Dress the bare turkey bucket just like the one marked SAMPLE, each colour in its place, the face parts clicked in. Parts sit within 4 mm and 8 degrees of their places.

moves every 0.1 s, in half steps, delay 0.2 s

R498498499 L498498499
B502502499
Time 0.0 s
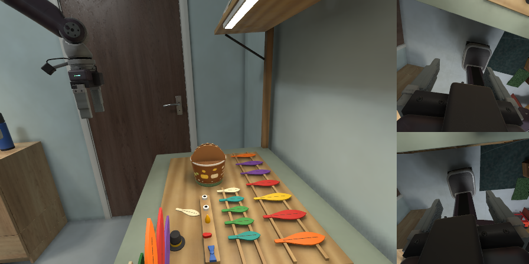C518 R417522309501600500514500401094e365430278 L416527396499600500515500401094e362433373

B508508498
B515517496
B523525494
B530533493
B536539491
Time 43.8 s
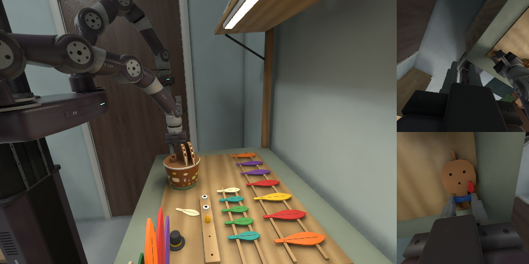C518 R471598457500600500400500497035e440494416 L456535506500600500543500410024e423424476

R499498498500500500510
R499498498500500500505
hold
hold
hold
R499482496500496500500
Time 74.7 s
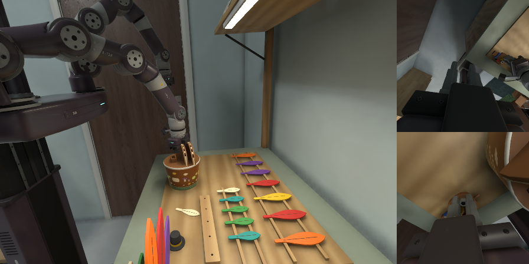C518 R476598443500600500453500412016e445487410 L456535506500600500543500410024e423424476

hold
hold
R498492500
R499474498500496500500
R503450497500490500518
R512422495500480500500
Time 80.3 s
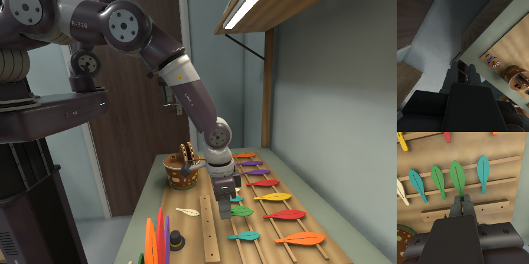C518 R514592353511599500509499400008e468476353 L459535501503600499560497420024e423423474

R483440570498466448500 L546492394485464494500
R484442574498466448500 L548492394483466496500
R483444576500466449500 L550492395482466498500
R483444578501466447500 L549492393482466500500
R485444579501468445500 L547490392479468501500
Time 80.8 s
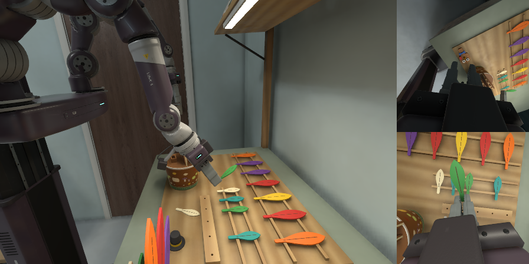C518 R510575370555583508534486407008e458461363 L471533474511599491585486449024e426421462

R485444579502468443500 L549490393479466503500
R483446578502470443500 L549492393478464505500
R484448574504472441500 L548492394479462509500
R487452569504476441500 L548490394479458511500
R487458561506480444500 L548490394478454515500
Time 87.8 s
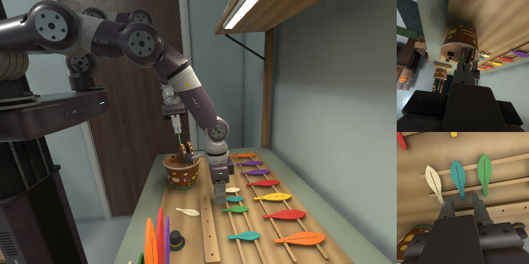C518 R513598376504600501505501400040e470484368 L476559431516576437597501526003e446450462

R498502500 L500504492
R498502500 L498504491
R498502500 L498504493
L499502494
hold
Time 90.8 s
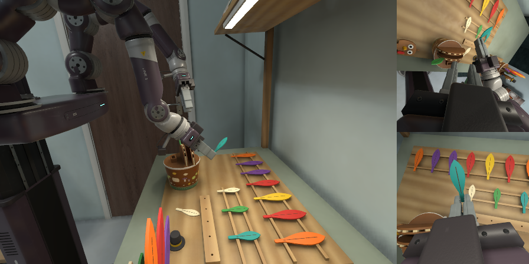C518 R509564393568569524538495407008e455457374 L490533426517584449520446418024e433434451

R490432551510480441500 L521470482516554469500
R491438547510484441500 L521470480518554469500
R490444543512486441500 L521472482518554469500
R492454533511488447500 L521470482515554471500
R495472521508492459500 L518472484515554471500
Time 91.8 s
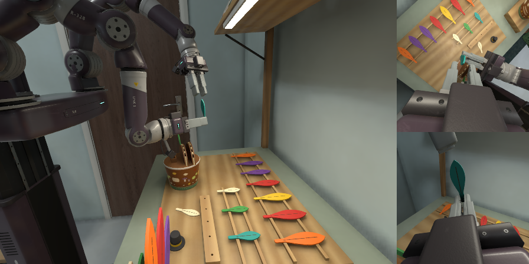C518 R505541410589499546544472415008e450473382 L501519418517589458419489443024e433430445

L498498500503510495500
hold
hold
L499508496
L499518494
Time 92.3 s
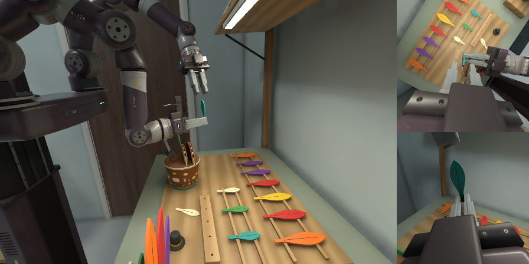C518 R505541410589499546544472415008e450473382 L502518417518590460410498456024e433430444

L498530489
L499536487500498500500
L499532487
L498522489
L497512495
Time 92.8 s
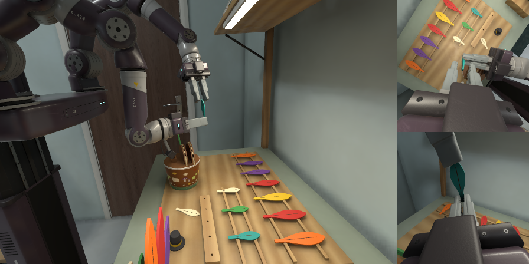C518 R505541410589499546544472415008e450473382 L502526415518590460411497455024e435433443

L497504497500500500476
hold
L498498500
hold
R498498500500500498516
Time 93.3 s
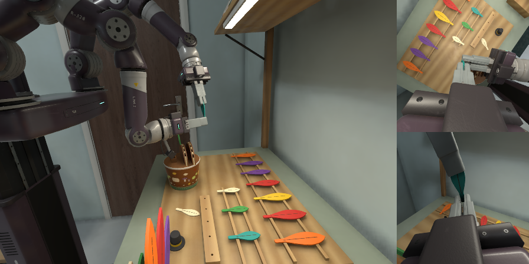C518 R505541410589499546544472415008e450473382 L502528414518590460411497455002e437434442

hold
hold
hold
R497498497
R484500490499500504500
R474506481500502510516 L498496500
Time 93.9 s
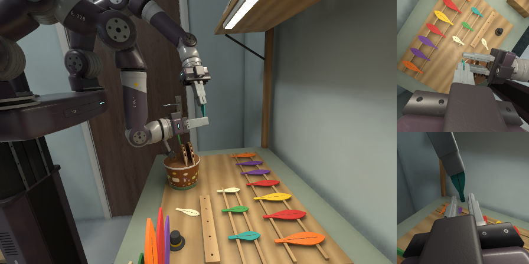C518 R505541410589499546544472415024e450474382 L502528414518590460411497455002e437434442

R489534469497506528500 L493482502
R514566458493512546500 L484474508502502499500
R529580456493516556500 L460490511506508499500
R531580458494518560500 L436516509508516502500
R523570464494518560500 L425540504510518502500
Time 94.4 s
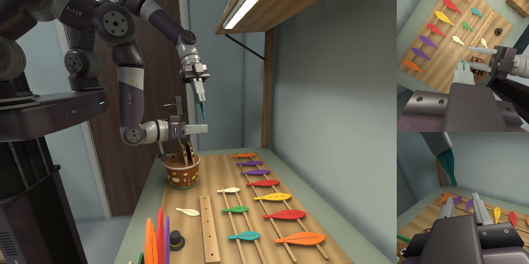C518 R504549404589517542545479413040e451470379 L501525415518590460411498455002e435432443

R515560471494518560500 L426556500510518502500
R506550477494518560500 L436566499507518504500
R501544480491518562500 L450568496505516503500
R496540483491518562500 L471558493504510501500
R494538484492518560500 L489544493
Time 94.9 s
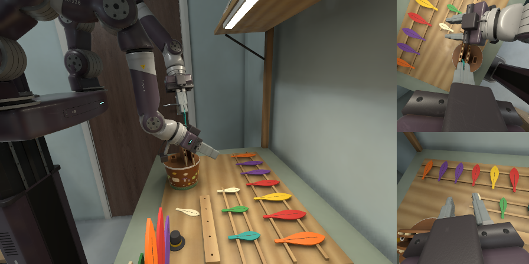C518 R510568395572564527537497407040e455463375 L484536416511593465405500469002e430433442

R494542482490520559500 L497522495502502500500
R496548481488522559500
R501558480486522556500 L498498500
R505562481486520550500
R503556486489516536500
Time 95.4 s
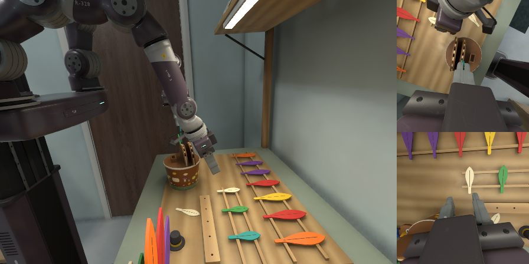C518 R511580391531594510518505402040e461464375 L481546415508594466403499474002e433438440

R500542492493510521500
R497522497
R496506499
hold
hold
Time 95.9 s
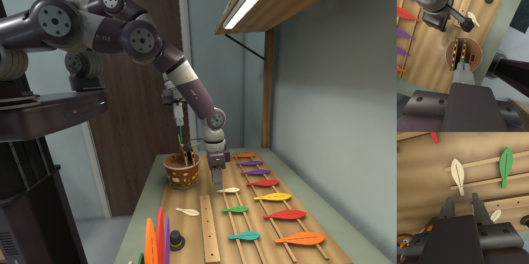C518 R512593388503600500505500400040e467482375 L481546415508594466403499474002e433438440

L498500500500500500509
R500500500 L498504501500500498500
R500502500500500502500 L497506503
R500502500 L496508501
R498504500 L496508499
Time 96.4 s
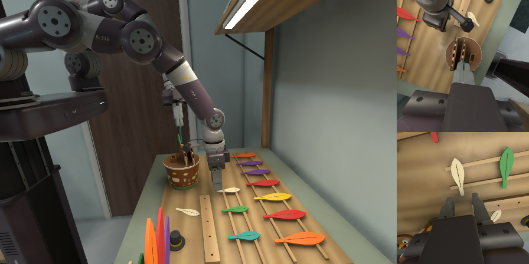C518 R512593388504600500505500400040e467482375 L481547415509594466403500474002e433438440

R498504500 L498504500
R500506500 L500500500
R500506500
R498506500 L500500500
R498506500 L500502498
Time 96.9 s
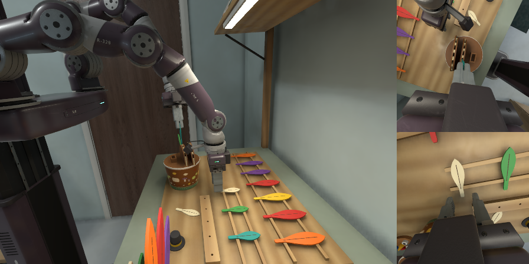C518 R512595388503600500505500400040e467484375 L480549416509594466403500474003e433439440

R498506500 L499504498
R498506500 L499506498
R498506500 L497510497
R498506500 L497510497
R498504500 L496508499
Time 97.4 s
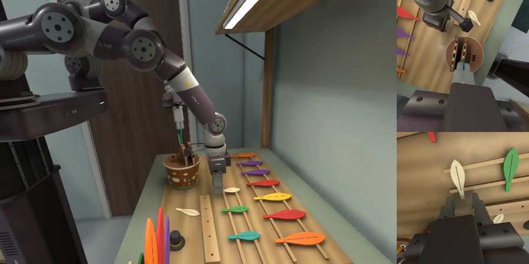C518 R512597388503600500505500400040e467486375 L481550415509594466403500474003e434440440

R498504500 L498508500
R498504500 L499508498
R498504500 L499506498
R498504500 L498504500
hold
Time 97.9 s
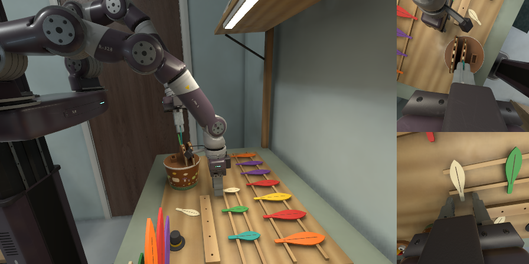C518 R512599388503600500505500400040e467488375 L481553415509594466403500474003e435442440

hold
hold
R498498500500500500460 L498498500502500500510
L498498500502500500507
hold
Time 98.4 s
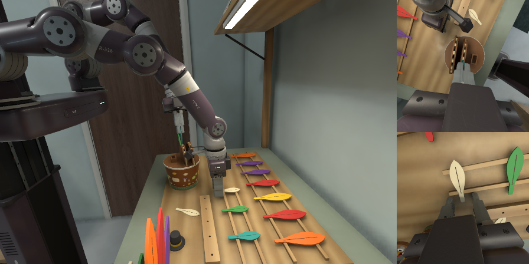C518 R512600388503600500505500400040e467489375 L481553415509594466403500474003e435443440

hold
R498490500500500498500 L496490501
R498470500501500496500 L494470509
R497450503505494489500 L500446516499498498515
R496436509510484469500 L520424519497494497500
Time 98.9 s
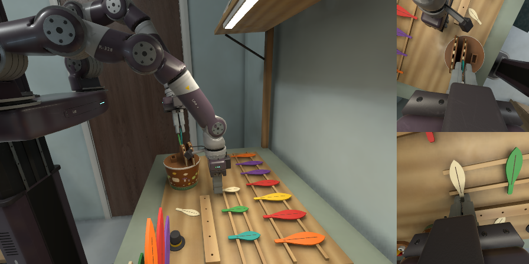C518 R512598388504600500505500400008e467488375 L481552415509594467403500474009e435442440

R495428513511478453500 L542410514495490495500
R494422517511476447500 L558410506495488495500
R495422521511474445500 L567412494493488494500
R496422524508474442500 L570414484491490494500
R496422526506474442500e474462506 L562420480490490491500e504494499
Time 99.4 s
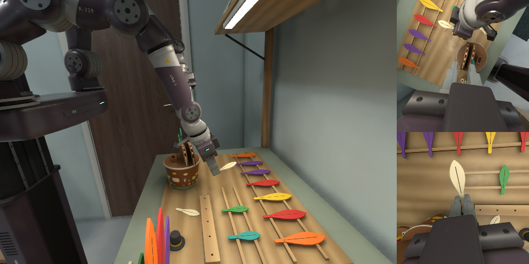C518 R512580391538592513523504403008e461466375 L490531419515592465406503467024e430432443

R496420526506476440500 L545438486490492491500
R495420530506478440500 L529456493492492492500
R495422530507480438500
R497424528505480437500 L500494498
R498426526504484435500
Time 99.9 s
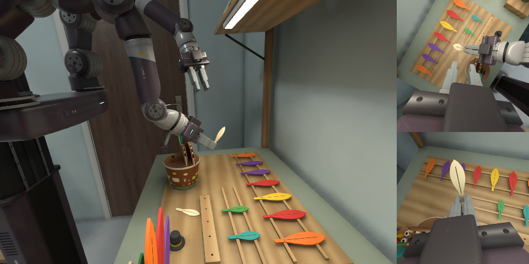C518 R510559398575560529543490410008e453457376 L504515415524588459409506459024e430429443

R498430526504486435500
R498436524505490435500
R497448520504492441500 L498498500
R497466512504496451500
R499482506504498466500
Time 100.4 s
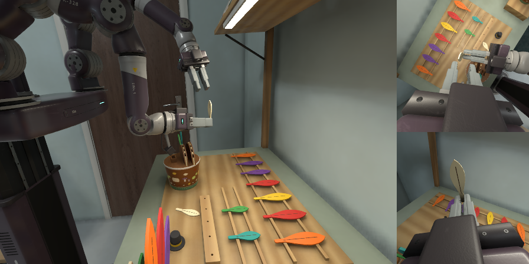C518 R509540405591510541542467415008e451464379 L504515415524588459409506459024e430429443

hold
R500500500499500496500
hold
hold
L499508498
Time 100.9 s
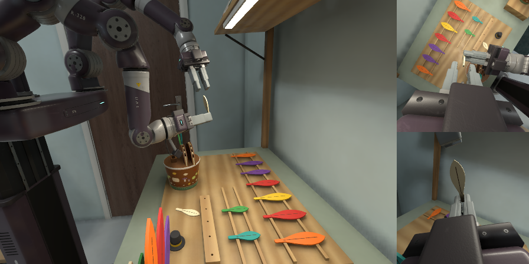C518 R509537406590491543536460416008e452474380 L504515415524588459409506459024e430429443

L499518494
L501528488
L501534486
L501532488
L500522490
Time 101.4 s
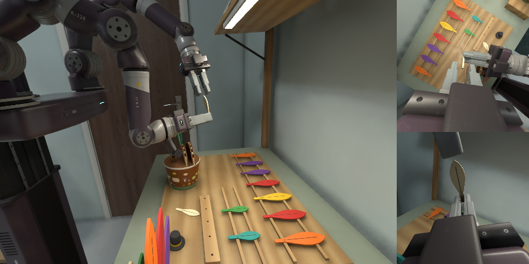C518 R509537406590492542536460416008e452474380 L504520414524588459409506459024e432431443

L499510494498500500500
L499504498498500500476
hold
hold
hold
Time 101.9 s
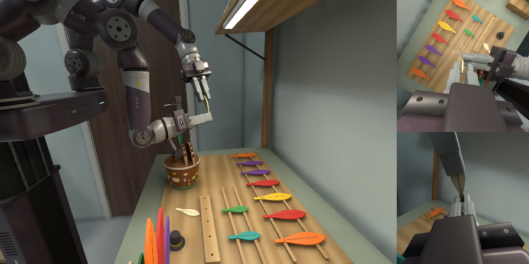C518 R509537406590492542536460416008e452474380 L505524412524588458409505459003e434434442

R498498500502500499516
L496498499
hold
hold
R495498497 L496496501
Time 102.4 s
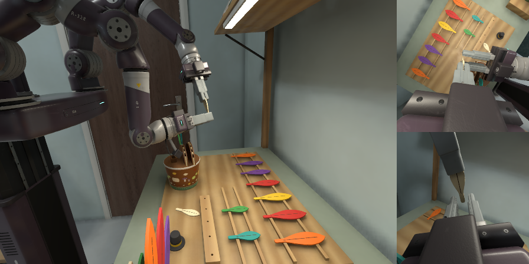C518 R509537406590491542536461415024e452474380 L505524412524588458409505459002e434434442

R480500489497500503500 L484492508
R468506478495502511516 L469494517498504500500
R471520458492506531500 L448520528496506501500
R481538436488512549500 L433552537495506503500
R495554419486520558500 L430572543495506503500
R506564409487524561500 L433576547494508501500
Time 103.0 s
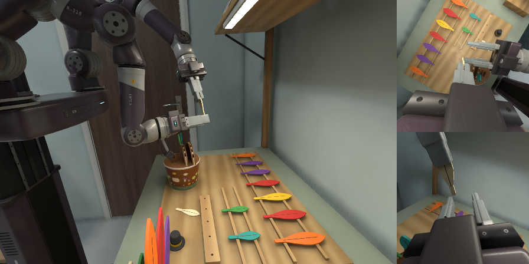C518 R505539402591503541539462416040e451469378 L499525416523587456408505461002e430433444

R511568406491526562500 L431570547490512500500
R513568404492528560500 L431560539489516502500
R513568404494530560500 L449552514491514502500
R515568405495532561500e509484473 L476546490496510501500e530526505
R517568405498532559500 L493526486500506500500
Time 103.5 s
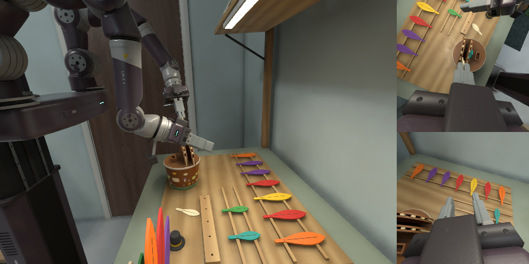C518 R506556378582553520538475411040e454457366 L480544427518583447405501470002e428441452

R516568407500530560500 L498508493
R516568411502530560500
R517566416502530558500
R515568423502526558500
R514566435505522557500 L498498500
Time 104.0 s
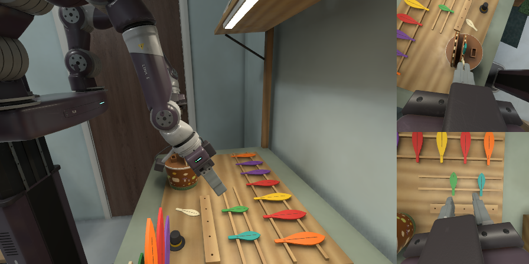C518 R511576354545589502521491403040e460459353 L477550426515582445403500474002e432445453

R509556457505516540500
R502542482502508525500
R497522497500504510500
R496506501
hold
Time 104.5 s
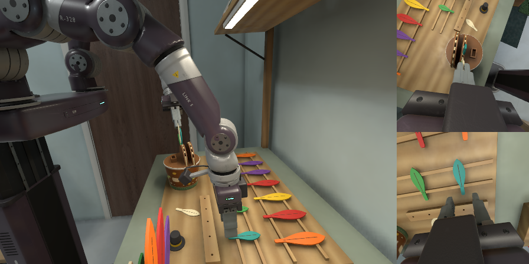C518 R514592340504600501506500400040e469479344 L478550425515582445403500474002e432445453

hold
R500498500500500500500
hold
hold
L500498502
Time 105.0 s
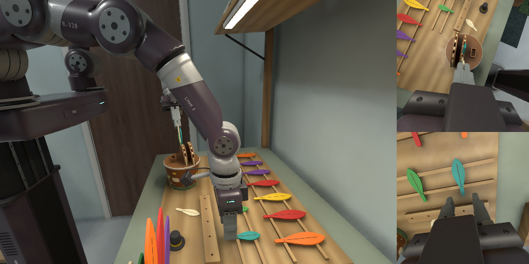C518 R514593340503600500505500400040e469481345 L477550425515582445403500474002e432445453

hold
hold
hold
L498500500498500500509
R498500500 L499502498
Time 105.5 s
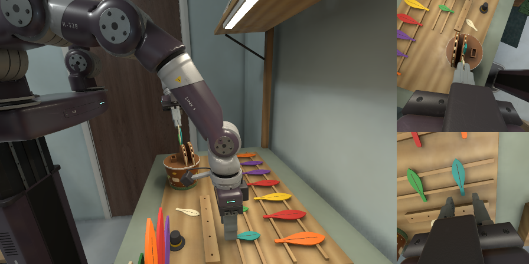C518 R514593340503600500505500400040e469481345 L478550426515582445403500474002e432445453

R498502501 L499504496
R500504500 L499506494
R500504500 L499506496
R498506500
R498506501 L500498500
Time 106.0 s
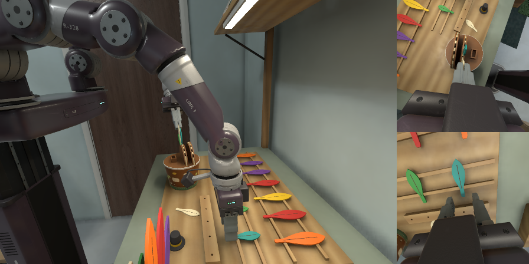C518 R515594340503600500505500400040e469482345 L478552425514581444403500474003e432446452

R498504500 L502498500
R498504500 L500500500
R498506500 L500504498
R498506500 L499506498
R498506500 L499508496
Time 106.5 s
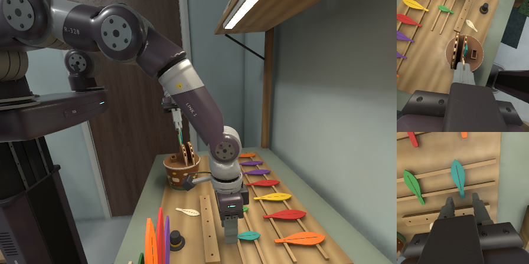C518 R514596340503600500505500400040e470483344 L478552424514581444403499475003e433446452

R500506502 L497508495
R500506502 L499508496
R498504500 L499506496
R498504500 L499506496
R498504500 L499506496
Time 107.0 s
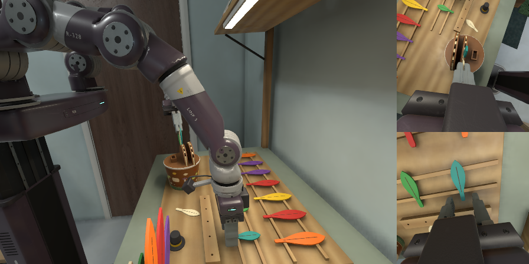C518 R515598340503600500505500400040e470486345 L479555423514581444403499474003e434448452

R498504501 L499506498
hold
L498498500
hold
hold
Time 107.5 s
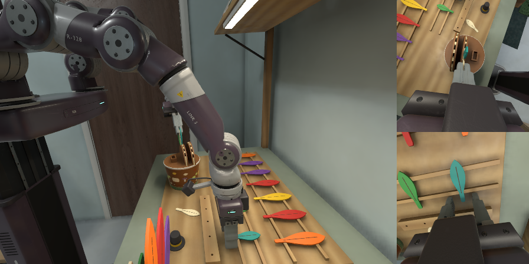C518 R514600340503600500505500400040e470487345 L479556422515581444403500474003e435450451

hold
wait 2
R498498500500500500460 L498498501500500500510
L498498501500500500507
hold
hold
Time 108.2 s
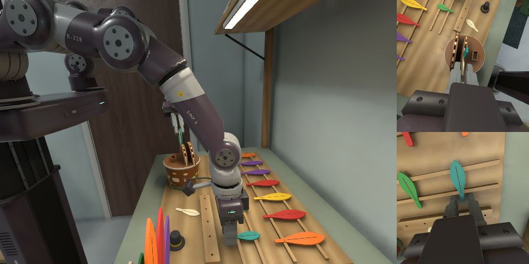C518 R514599340503600500505500400011e470487345 L479556422514582444403499474013e435449451

R498496500
R498482500500500498500 L496488509
R498460501499500494500 L493470519500500500515
R501444515497494479500 L505448520502498499500
R506436534496488458500 L524434512505496495500
R506442543495486453500e468434529 L535440500506496493500
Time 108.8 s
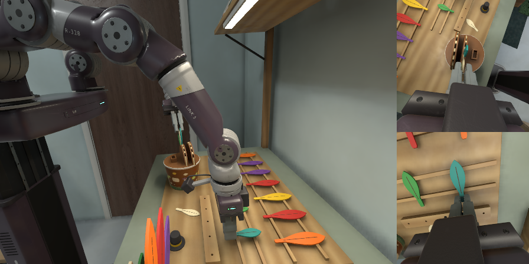C518 R515596340506600500505500400008e469482344 L479553424514582444403500474023e433447452

R505456538497488462500 L536458488
R508466535499488469500 L536472480503500497500
R510470533498488473500 L536476480503500497500
R507470537498490473500 L536476480503500497500
R504470534498490473500 L533478481503500497500
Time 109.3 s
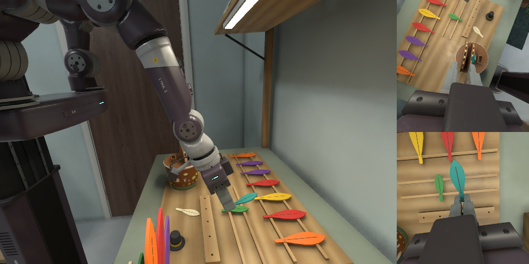C518 R517582349540592499515493401008e463467350 L487540424519583448404504472024e431440450

R505468532498490473500 L531478481503500495500
R506468534500490473500 L531478481
R506470536501488471500 L534478479501500496500
R510462550501484463500 L546472472503500495500
R516444568502482449500 L565462460506498493500
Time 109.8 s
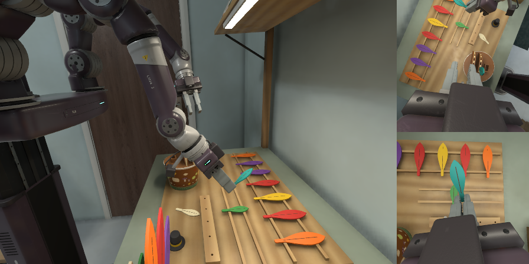C518 R519574358561579503521487403008e459463356 L497535418521584450404508473024e434438447

R518434578503480439500 L575458454506498491500
R519432583504478435500 L573458454504498491500
R519434583505480435500 L561466461504496491500
R519434583508480434500 L546474472504496491500
R516440578510482434500 L527482484
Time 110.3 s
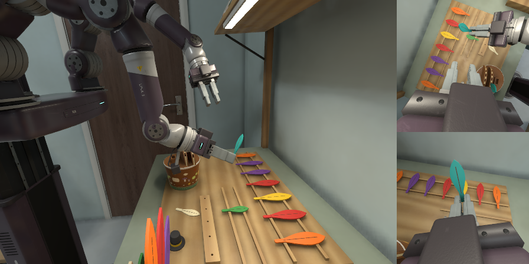C518 R523560376588544516529476407008e456467364 L514526408526585455405514472024e441439441

R514446569512486435500 L508492494501498496500
R508460551510490443500
R503474532508494457500
R499488512506498475500e425576480 Le502500500
hold
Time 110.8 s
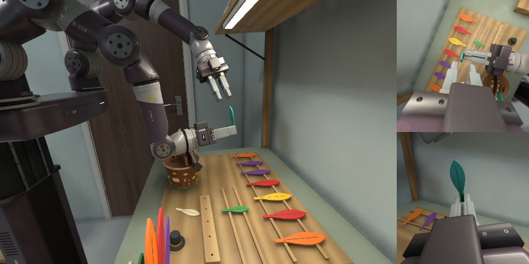C518 R528545395595489530525467409008e455486372 L521523404531585457406519470024e443439438

hold
hold
hold
hold
hold
